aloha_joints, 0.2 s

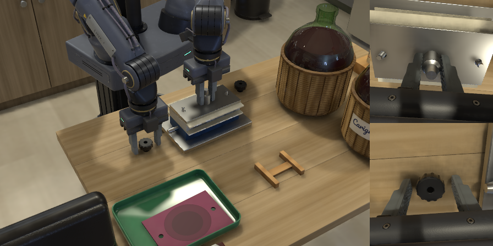R joints 29 31 13 93 -32 55 13, 468 -379 18, 0 0 -100, 23 97 0, 55. L joints -42 73 7 36 -21 86 36, 509 -203 97, 0 0 -100, 22 98 0, 24. Torso joints 347. Camera 1163 -922 835, -54 53 -65, 70 71 0
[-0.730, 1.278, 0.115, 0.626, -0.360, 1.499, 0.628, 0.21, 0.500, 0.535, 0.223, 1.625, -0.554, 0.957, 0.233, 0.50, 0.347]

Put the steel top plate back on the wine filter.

[-0.731, 1.280, 0.115, 0.622, -0.361, 1.502, 0.627, 0.45, 0.500, 0.536, 0.223, 1.623, -0.553, 0.958, 0.232, 0.20, 0.347]
